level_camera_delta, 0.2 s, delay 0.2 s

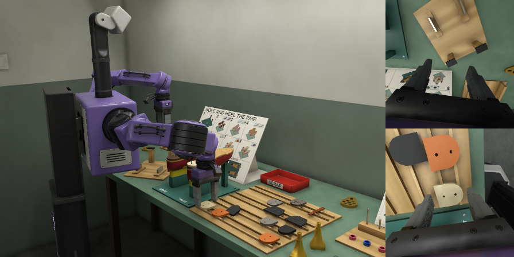R 33 578 1312, 0 100 0, -80 0 -60, 66. L -147 411 1786, 0 100 0, -52 0 86, 68. Base. Camera 621, -1 23 97, 100 3 0

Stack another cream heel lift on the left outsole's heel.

R500513500500500500500 L500500500 B500500500
